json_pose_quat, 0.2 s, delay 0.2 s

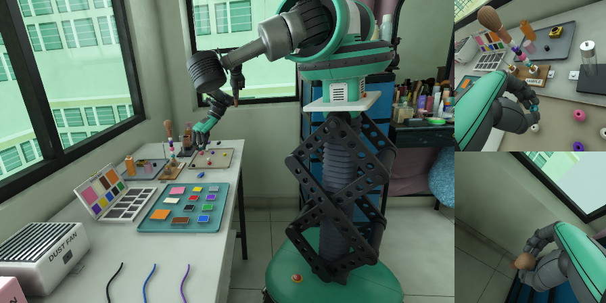R 577 -223 207, 0 -2 -100, 50 -86 2, 26, tips 14 25 124, 24 66 125, 6 66 125, -10 43 56, -22 42 51. L 479 199 64, 10 1 -99, -35 -94 -4, 8, tips 15 -35 124, 24 -58 125, 6 -59 125, -10 -40 60, -21 -40 55. Base. Camera -242 971 414, 57 -75 -34, -81 -58 -8
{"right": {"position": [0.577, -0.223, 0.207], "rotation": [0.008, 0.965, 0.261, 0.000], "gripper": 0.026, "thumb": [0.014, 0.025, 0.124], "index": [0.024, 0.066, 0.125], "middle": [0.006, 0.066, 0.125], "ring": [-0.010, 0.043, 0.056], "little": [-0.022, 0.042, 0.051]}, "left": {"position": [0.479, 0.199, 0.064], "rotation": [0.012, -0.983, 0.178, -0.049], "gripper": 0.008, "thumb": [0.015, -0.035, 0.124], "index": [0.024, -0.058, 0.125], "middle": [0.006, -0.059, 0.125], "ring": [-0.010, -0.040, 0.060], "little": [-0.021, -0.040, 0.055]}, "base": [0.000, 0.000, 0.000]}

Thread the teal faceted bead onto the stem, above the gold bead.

{"right": {"position": [0.576, -0.223, 0.207], "gripper": 0.012, "thumb": [0.015, 0.036, 0.122], "index": [0.023, 0.062, 0.124], "middle": [0.006, 0.061, 0.123], "ring": [-0.010, 0.043, 0.055], "little": [-0.021, 0.042, 0.051]}, "left": {"position": [0.471, 0.287, 0.115], "rotation": [0.011, -0.983, 0.178, -0.048], "gripper": 0.000, "thumb": [0.016, -0.041, 0.122], "index": [0.023, -0.055, 0.124], "middle": [0.006, -0.056, 0.124], "ring": [-0.011, -0.042, 0.058], "little": [-0.021, -0.040, 0.053]}}
